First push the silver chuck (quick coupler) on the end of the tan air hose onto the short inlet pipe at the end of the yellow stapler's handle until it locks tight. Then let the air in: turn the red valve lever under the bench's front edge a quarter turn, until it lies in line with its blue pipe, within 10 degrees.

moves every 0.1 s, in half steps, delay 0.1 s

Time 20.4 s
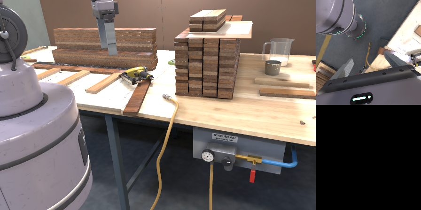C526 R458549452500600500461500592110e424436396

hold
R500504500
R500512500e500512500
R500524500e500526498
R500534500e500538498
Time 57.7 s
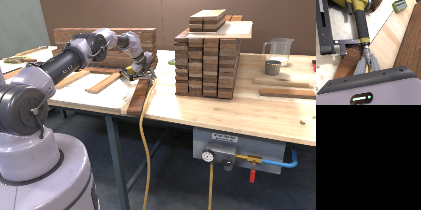C526 R488616565532582546576448539019e440547459

R494498510503498495500
R491498513506496490500
R487496516508494484500
R487498516509494479500
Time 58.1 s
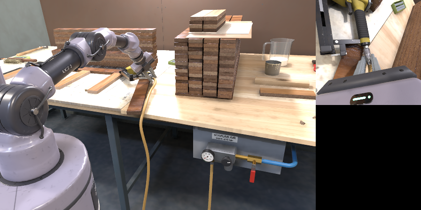C526 R488615566535581548574445539019e439545459

R489498515511494477500
R491500515511494479500
R491502513501494498500
R490504511493496514500
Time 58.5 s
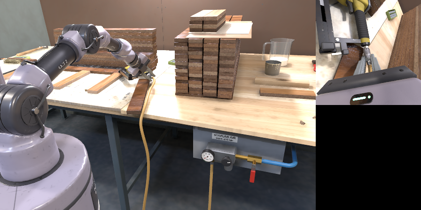C526 R487615567546570554564431535019e435539459

R496502507499498504500
R496502509509498487500
R496502507505498495500
R493504506496498509500
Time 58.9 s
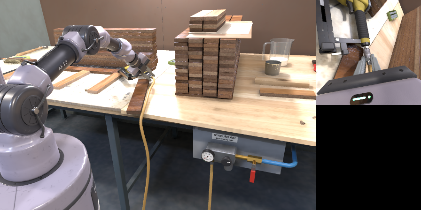C526 R486615568546571554563432536019e435540459

R493504506497498511500
hold
hold
R490500509500502502500
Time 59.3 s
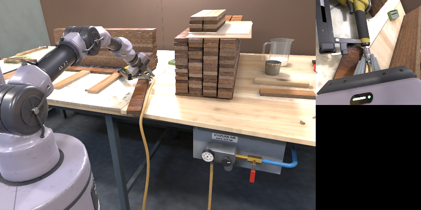C526 R486615568543573552566435538019e436541459

R486496510503504497500
R487494514507504488500
R492494516512502481500
R492496518505500495500
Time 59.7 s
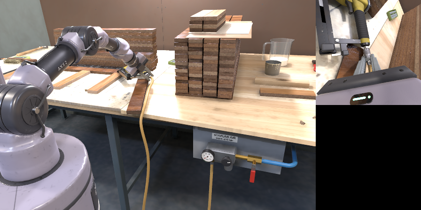C526 R484614568547571552565432535019e434541460

R488498519499498511500
R489500521503496503500
R489498523510496489500
R487498522505496495500
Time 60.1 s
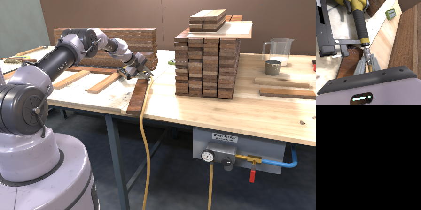C526 R484614569549571551564431533019e433543460

R485498522500494508500
R485500522501494512500
hold
hold
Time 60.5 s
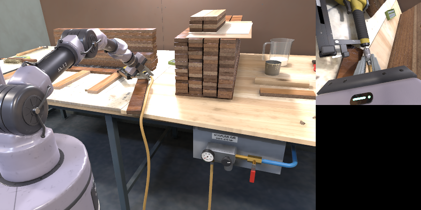C526 R484614569549571551565432534019e433544460

hold
R485500522507496494500
R485500524510496489500
R483498525504494501500
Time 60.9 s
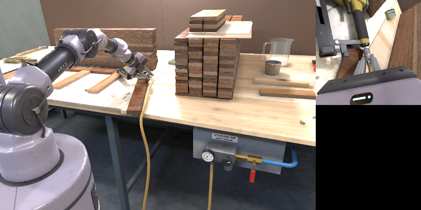C526 R484614569550570551564431533019e432543460

R483498525499494513500
R484500527503494505500
R482498527510494491500
R482498527512492491500
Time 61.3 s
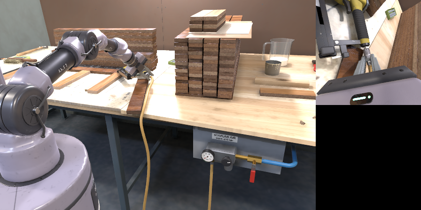C526 R485614569549571550565432534019e433545461

R482498527509492496500
hold
hold
R489498515504496499500
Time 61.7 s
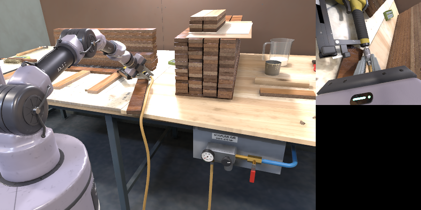C526 R485614569552568552562428532019e432543460

R497500503502498501500
R503500487499498504500
R510500473496500509500
R515502461498502515500
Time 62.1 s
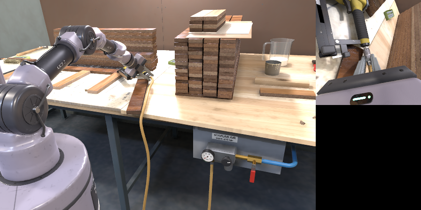C526 R485614567551569551563429533019e432540460

R513500460496502516500
R511500462497502511500
R507502471
R504502483499500504500
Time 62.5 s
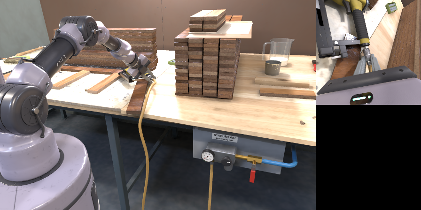C526 R488615559546573550568435533019e436532456

hold
hold
hold
hold
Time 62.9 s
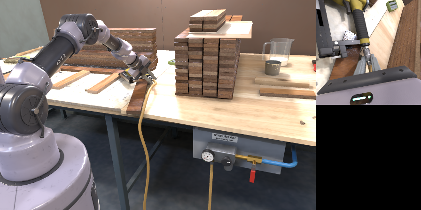C526 R488615558546574549568435534019e436531455

hold
hold
hold
hold
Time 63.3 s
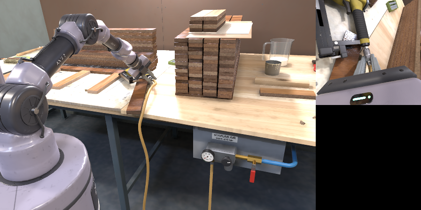C526 R488615558545574549568435534019e436531455

hold
hold
hold
hold
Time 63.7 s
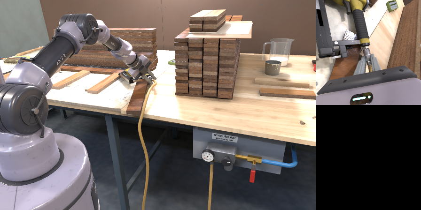C526 R488615558545574549569436534019e436531455

hold
hold
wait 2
R500500500500500502512
hold
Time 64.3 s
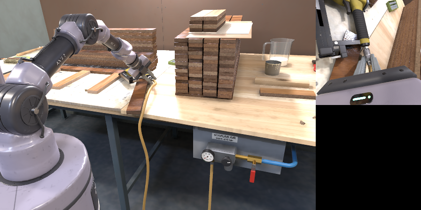C526 R488615558545574549569436534019e436531455

hold
hold
hold
hold
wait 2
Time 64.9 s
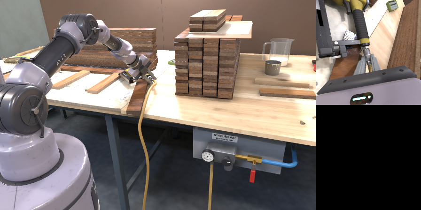C526 R488616558545574549569436534019e436531456

hold
hold
R494490491500500500507
R484470477499500502500
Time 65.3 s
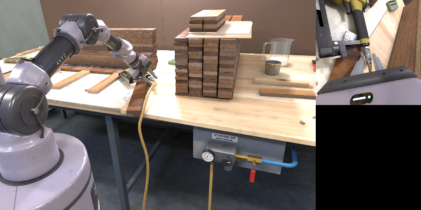C526 R488615558545575549569436534038e437531455

R479452458496500507507
R483440440495504514500
R495444423495510520500
R510458409494514526500
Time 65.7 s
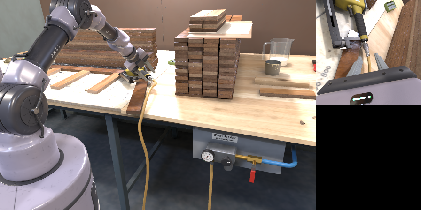C526 R485604548541578548574441533045e435518449

R523476402495518530500
R531488400498522532500
R533496401499524529500
R535502403501524529500
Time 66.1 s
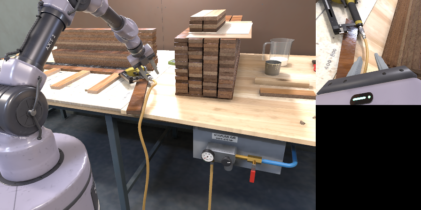C526 R490599527530586542588458522045e439504436

R540504403503524528500
R542504405504526526500
R544506404506528523500
R547508406507528521500
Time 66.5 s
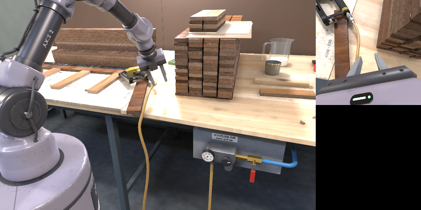C526 R499600507521589541597476504045e445497425

R550508409509528518500
R552508411509528518500
R554510412510528516500
R556510412509528512500
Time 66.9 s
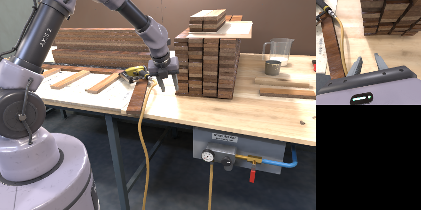C526 R510601487517588544598490481045e450494415

R554508412511526510500
R555508414511526510500
R557508414512524507500
R557508414512522505500
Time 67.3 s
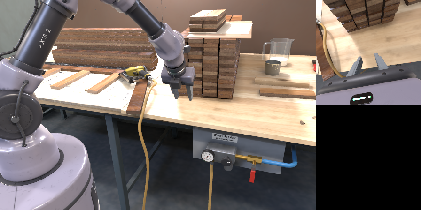C526 R522603468519585548592501462045e456493405

R557508414511522503500
R557512416511520501500
R557516416512518499500
R558520418512516499500
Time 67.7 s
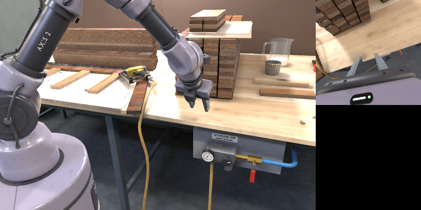C526 R535605449525581553586508449045e463494396

R559528423510514498500
R560540427510510498500
R558552436511508495500
R556562445511506495500
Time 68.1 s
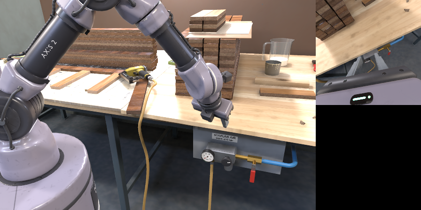C526 R548612432530576558581512442045e472500387

R553572456511502495500
R549582465511498493500
R544588477512496491500
R540592486512494489500
